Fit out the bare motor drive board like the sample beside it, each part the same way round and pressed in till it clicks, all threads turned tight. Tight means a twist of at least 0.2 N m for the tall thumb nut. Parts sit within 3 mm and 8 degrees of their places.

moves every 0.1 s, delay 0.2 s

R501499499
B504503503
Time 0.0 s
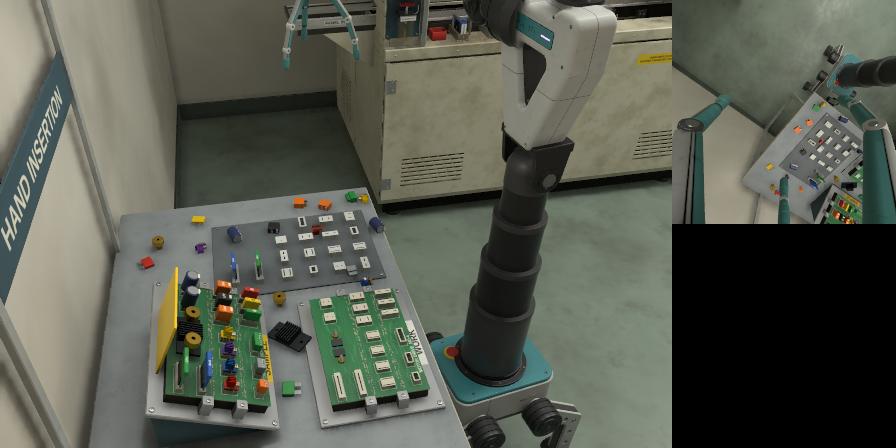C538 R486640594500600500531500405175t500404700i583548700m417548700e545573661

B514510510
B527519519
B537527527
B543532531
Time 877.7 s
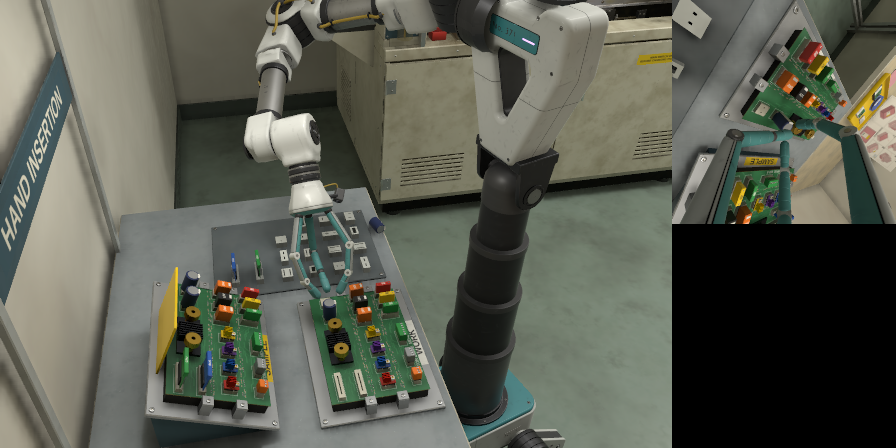C538 R492699461518578441525438426029t500512692i520516701m479513701e476620589

R502433499
R502433500
R502433500500499500500
R503437500i501500500m499500500e499475505
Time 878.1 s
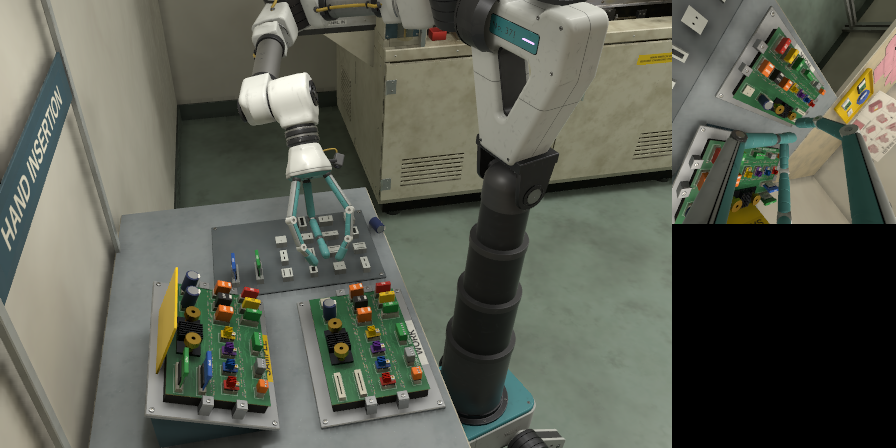C538 R492679461518578441525438426032t500515690i522514700m478513700e475612591

R502454499e499479504
R502473499e500487502
Re502497503
hold
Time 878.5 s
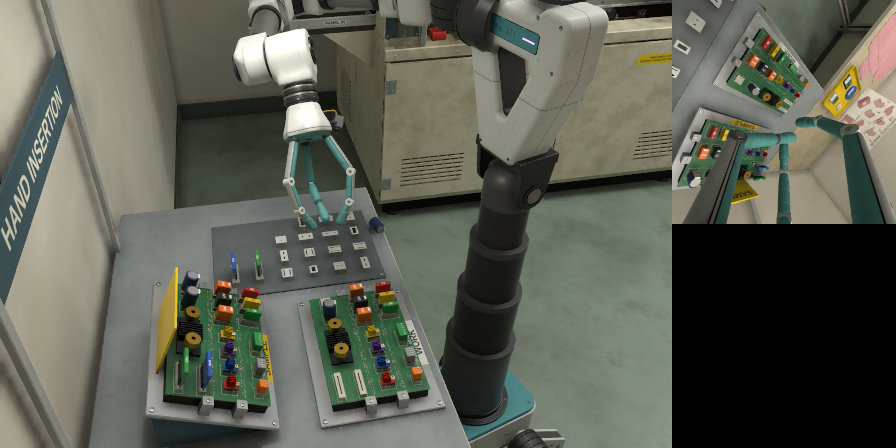C538 R492660461518579441526438426033t500515690i523514700m477513700e473604592

R502499499
hold
hold
B497498505
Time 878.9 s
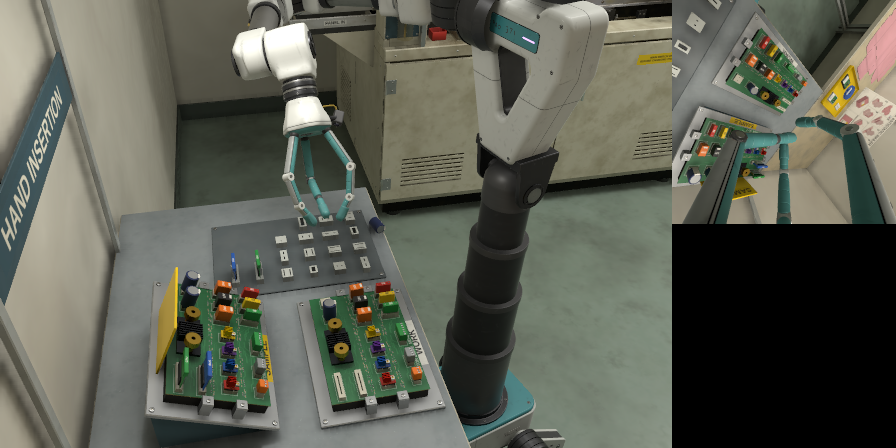C538 R493659461518578441526438426033t500515690i523514700m477513700e473603592

B487494518
B473487535
B461480551
B455476560
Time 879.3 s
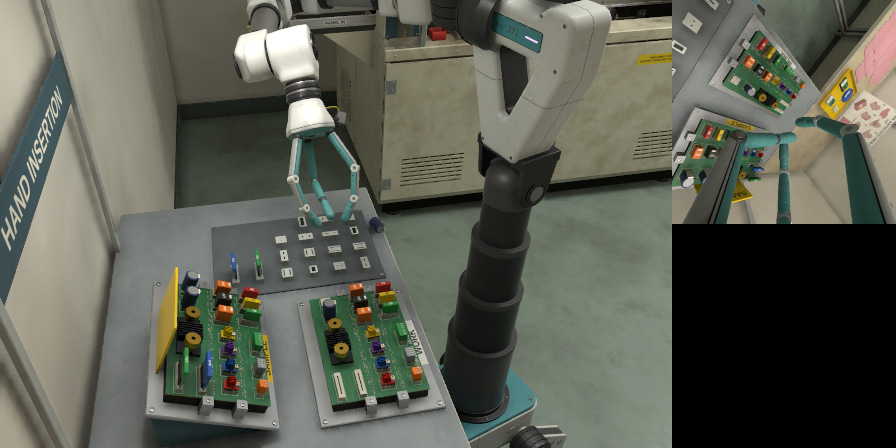C538 R496659460520579442528438427033t500515690i523514700m477513700e473603591

B453476562
B457478557
B465483546
B478490530
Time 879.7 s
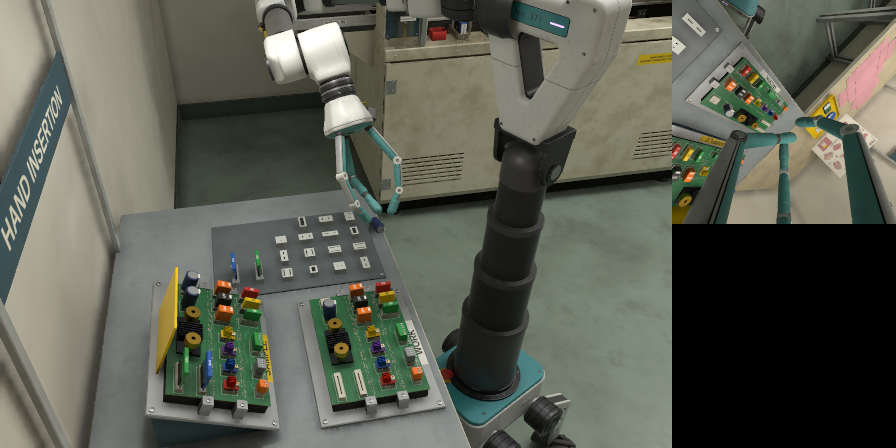C538 R517659464530578446540438433033t500515690i523514700m477513700e472603590

hold
hold
hold
hold
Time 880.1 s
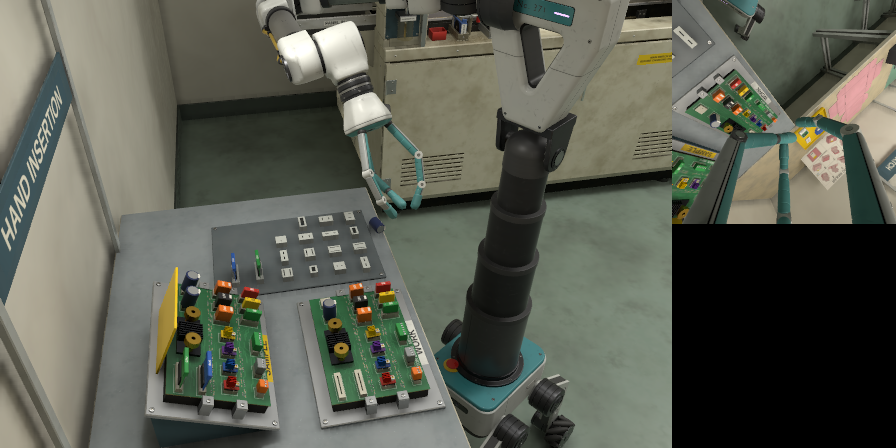C538 R525659466534578448545438436033t500515690i523514700m477513700e470603586

hold
hold
hold
hold
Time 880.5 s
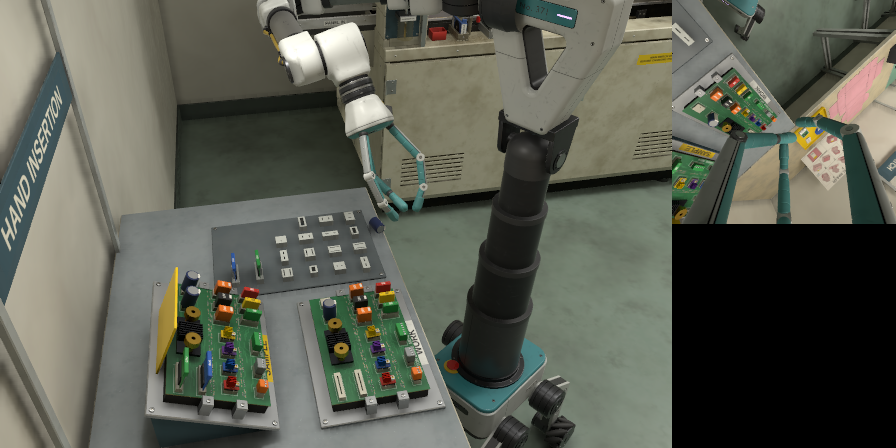C538 R525659465534579448545438436033t500515690i523514700m477513700e470603585

hold
hold
hold
hold
hold
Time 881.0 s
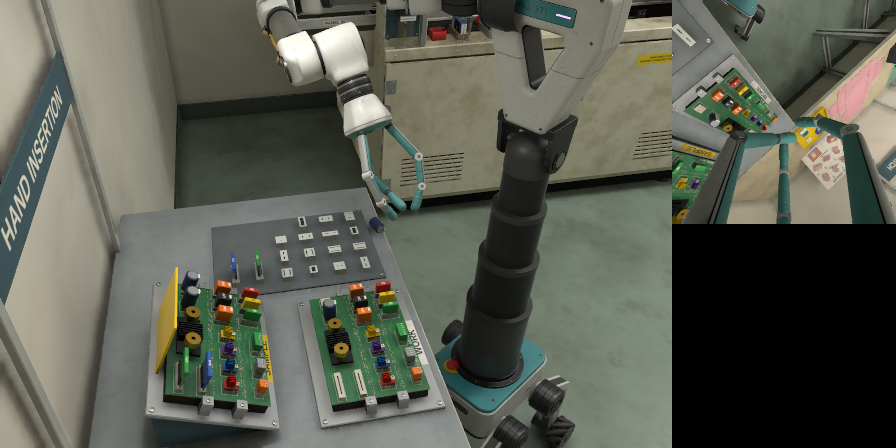C538 R525659466534578448545438436033t500515690i523514700m477513700e470603586

hold
R502500500500499501500
R503501500500497502500
R505503501500495503500
R506504501500493504500
R508506502499490505500
R509508502499488506500
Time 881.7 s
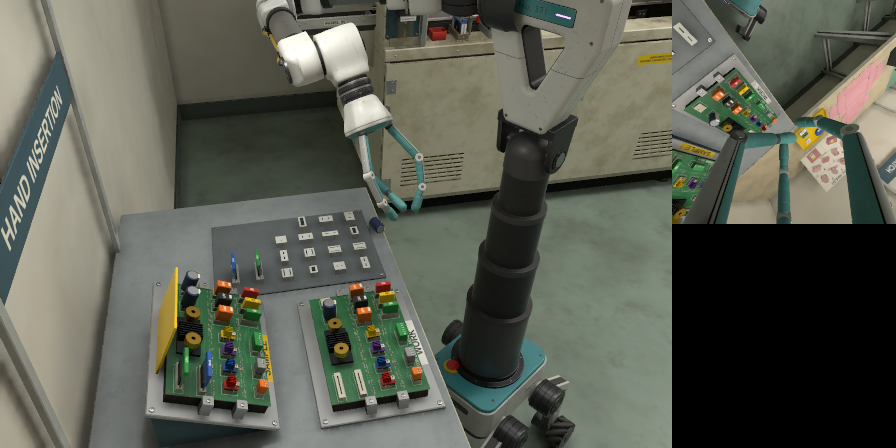C538 R525660466534579449548439437033t500515690i523514700m477513700e470603586

R510510503499485507500
R511512503499482508500e499502492
R512514504499480509500e498500492
R513515505498477510500e498500491
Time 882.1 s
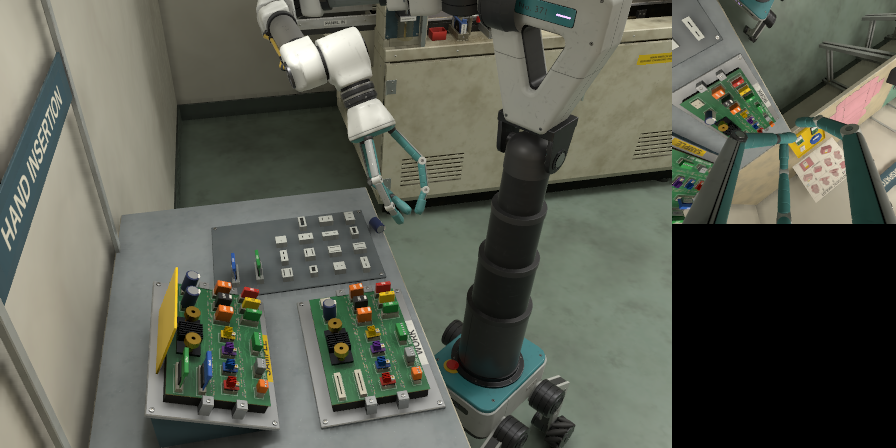C538 R527662467535580452559441444033t500515690i523514700m477513700e470604584

R515516506498475511500e498503489
R515517507497472511500e498502489
R516518508497469512500
R517520510497467512500
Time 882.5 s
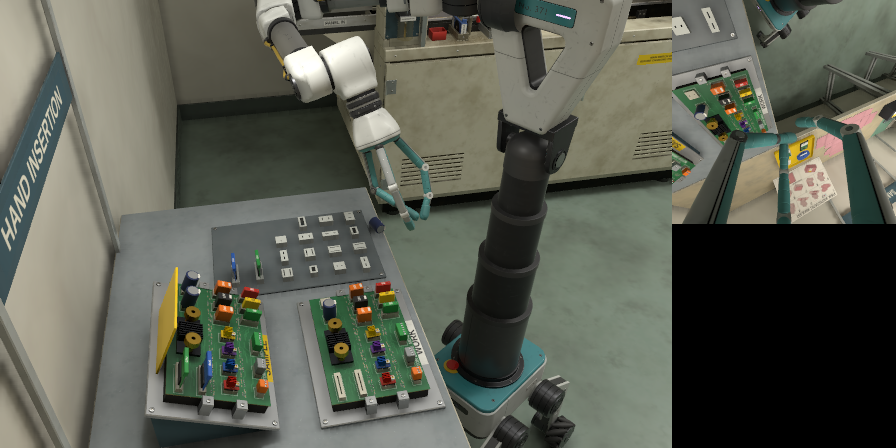C538 R531668469537583459576447462033t500515690i523514700m477513700e469605579

R517520511496464512500
R518522512496462511500e499504482
R518522513496459511500e498502481
R518522515496457511500e498500479
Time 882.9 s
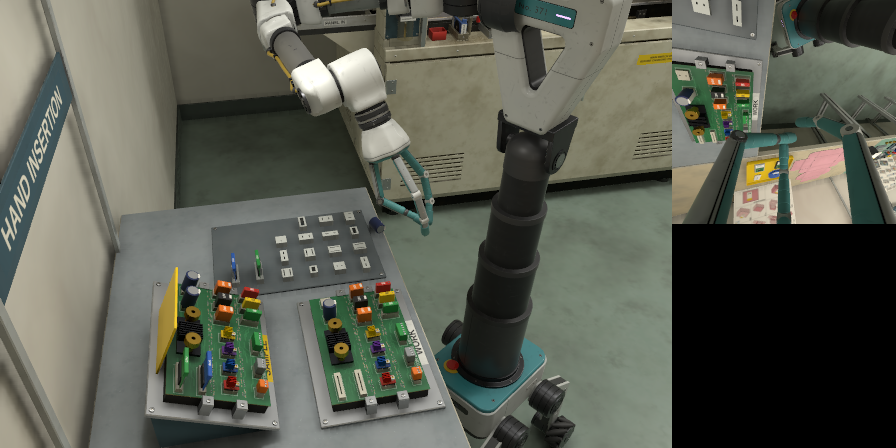C538 R535673472539586468589456489033t500515690i523514700m477513700e469606573

R517522516495455510500e500503478
R517523518495453509500e500503478
R516523519495451507500e501504477
R516523520495449506500e501504476
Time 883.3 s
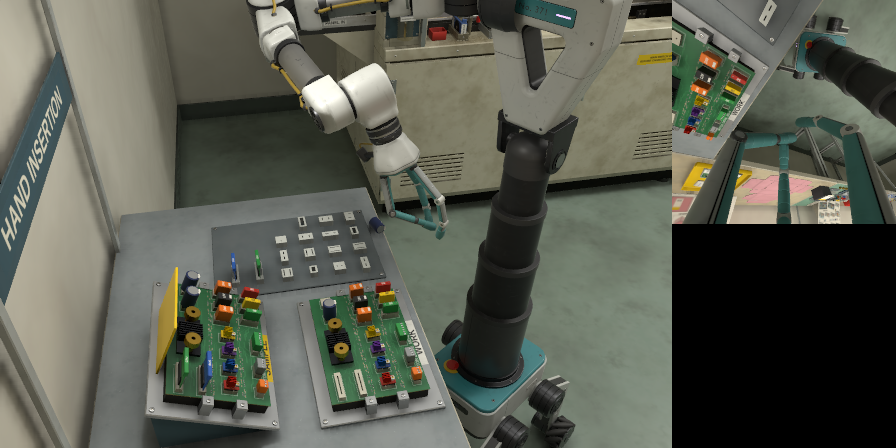C538 R540681477540590482589467532033t500515690i523514700m477513700e468607566

R514522521495448505500e502503475
R514521522495447503500e502502475
R512520523496445502500e503503473
R511519524496444500500e504503473
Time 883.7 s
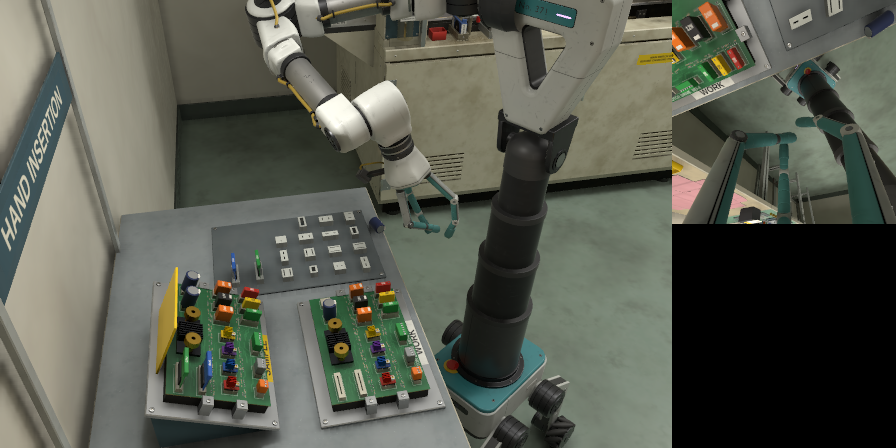C538 R545689486538593500556477580033t500515690i523514700m477513700e469608557

R509519524497443498500e504503473
R507518525498443496500e505503474
R505517525499443494500e506502473
R504515525499442493500e506502474
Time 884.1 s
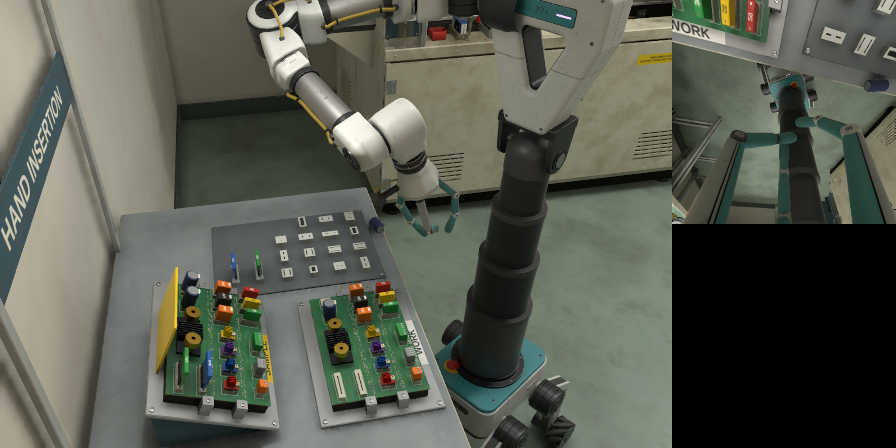C538 R548696494531593517500482598033t500515690i523514700m477513700e470609548

R503514525500442491500e507501473
R501512525502443490500e507500473
R498511524504444488500e509502473
R497510523505445487500e509501474
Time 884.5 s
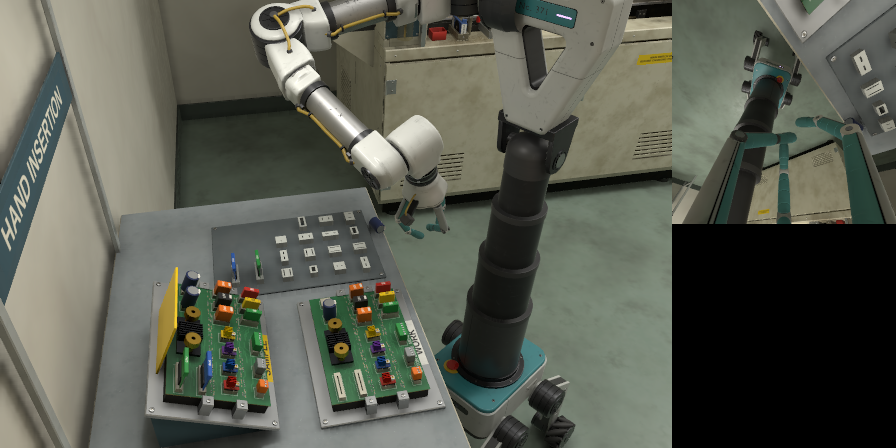C538 R548702503522592533440486579033t500515690i523514700m477513700e472610538

R496508522506446485500e509500475
R494507521508447485500e509500475
R493505520509449484500e510500476
R492504519510451483500e511501477
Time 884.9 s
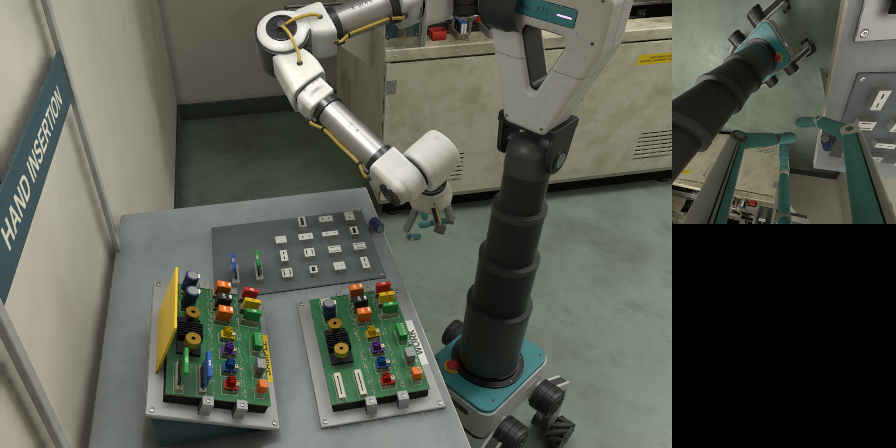C538 R546705512509588547404494529033t500515690i523514700m477513700e475610529

R491503518512453483500e511500477
R490502516513455483500e511500478
R489501514514457483500e511500479
R489500513514459483500e511499480
